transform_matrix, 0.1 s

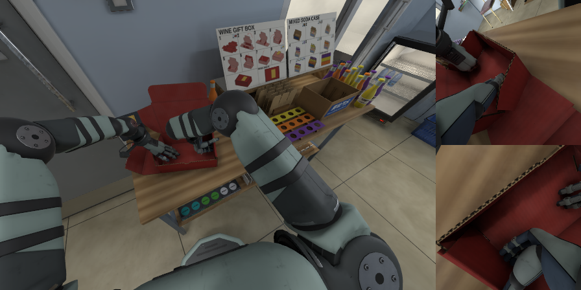R 519 -107 826, 1 -84 -54, 28 52 -81, 53, tips -6 -21 95, 18 46 105, 4 44 104, -10 46 102. L 546 143 813, 8 27 -96, 13 95 28, 27, tips 47 -87 62, 22 -119 83, 3 -133 81, -15 -120 84. Base. Camera 117 -19 1368, 60 -18 -78, -28 -96 0
right matrix: -0.961 0.275 0.009 0.519 0.142 0.524 -0.840 -0.107 -0.236 -0.806 -0.543 0.826; gripper: 0.053; thumb: -0.006 -0.021 0.095; index: 0.018 0.046 0.105; middle: 0.004 0.044 0.104; ring: -0.010 0.046 0.102
left matrix: -0.988 0.135 0.077 0.546 0.151 0.950 0.274 0.143 -0.036 0.282 -0.959 0.813; gripper: 0.027; thumb: 0.047 -0.087 0.062; index: 0.022 -0.119 0.083; middle: 0.003 -0.133 0.081; ring: -0.015 -0.120 0.084
base: 0.000 0.000 0.000

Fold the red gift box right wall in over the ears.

right matrix: -0.966 0.259 -0.007 0.517 0.148 0.526 -0.837 -0.114 -0.213 -0.810 -0.546 0.809; gripper: 0.056; thumb: 0.006 -0.025 0.096; middle: 0.004 0.046 0.106; ring: -0.011 0.047 0.102
left matrix: -0.989 0.134 0.054 0.544 0.145 0.917 0.371 0.153 0.000 0.375 -0.927 0.795; gripper: 0.012; thumb: 0.047 -0.087 0.063; index: 0.022 -0.114 0.087; middle: 0.006 -0.101 0.106; ring: -0.014 -0.118 0.086
